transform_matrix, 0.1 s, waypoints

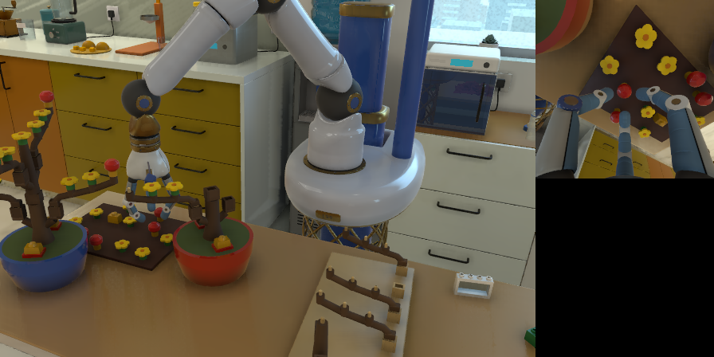R 434 -299 68, -1 0 -100, 16 -99 0, 38, tips 0 -27 147, 23 14 147, -23 14 147. Base. Camera 1198 289 585, -84 -35 -42, -39 92 1
matrix: 0.988 0.157 -0.005 0.434 0.157 -0.988 -0.002 -0.299 -0.006 0.001 -1.000 0.068; gripper: 0.038; thumb: 0.000 -0.027 0.147; index: 0.023 0.014 0.147; middle: -0.023 0.014 0.147
base: 0.000 0.000 0.000

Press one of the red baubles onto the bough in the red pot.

matrix: 0.988 0.155 -0.005 0.434 0.155 -0.988 -0.002 -0.299 -0.005 0.002 -1.000 0.068; gripper: 0.036; index: 0.023 0.013 0.146; middle: -0.023 0.013 0.146
